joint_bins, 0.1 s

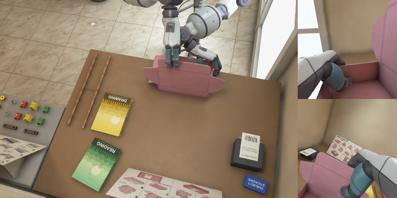R joints 77 18 -66 96 25 -79 67, 781 126 1092, 20 15 -97, 98 5 21, 60, tips 21 18 153, 30 99 155, 5 98 155. L joints 31 17 -35 93 -39 -109 125, 676 279 830, 47 35 -81, 18 -94 -30, 4, tips 24 -48 151, 30 -73 154, 6 -73 153. Torso joints 543. Base. Camera 1433 285 2087, -39 -20 -90, -28 96 -8

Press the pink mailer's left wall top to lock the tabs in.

128 128 128 129 128 127 128 129 128 128 128 128 128 128 128 128 128 128 128 128 128 128 128 128 1 128 128 128 128 128 128 128 128 128 128 128 128 128
